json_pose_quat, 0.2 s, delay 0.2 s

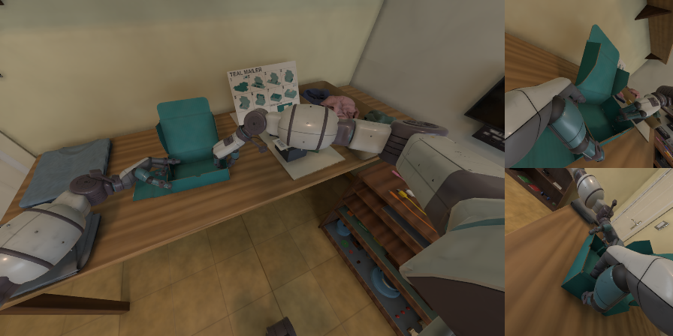R 713 -130 45, 20 8 -98, 15 98 11, 5, tips 21 41 152, 25 74 153, 8 57 79. L 743 82 64, -37 -86 -34, -92 38 5, 76, tips 21 4 153, 21 -130 152, 9 -55 93. Base. Camera 212 -33 592, 60 -27 -75, -42 -91 0
{"right": {"position": [0.713, -0.130, 0.045], "rotation": [0.097, 0.078, 0.991, 0.048], "gripper": 0.005, "thumb": [0.021, 0.041, 0.152], "index": [0.025, 0.074, 0.153], "middle": [0.008, 0.057, 0.079]}, "left": {"position": [0.743, 0.082, 0.064], "rotation": [0.489, 0.466, -0.672, 0.305], "gripper": 0.076, "thumb": [0.021, 0.004, 0.153], "index": [0.021, -0.130, 0.152], "middle": [0.009, -0.055, 0.093]}, "base": [0.000, 0.000, 0.000]}

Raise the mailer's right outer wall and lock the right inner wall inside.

{"right": {"position": [0.714, -0.128, 0.040], "rotation": [0.089, 0.079, 0.992, 0.040], "gripper": 0.000, "index": [0.024, 0.075, 0.154], "middle": [0.008, 0.057, 0.080]}, "left": {"position": [0.744, 0.084, 0.049], "rotation": [0.511, 0.481, -0.649, 0.292], "gripper": 0.061, "thumb": [0.022, -0.006, 0.155], "index": [0.010, -0.131, 0.148], "middle": [0.008, -0.054, 0.093]}}
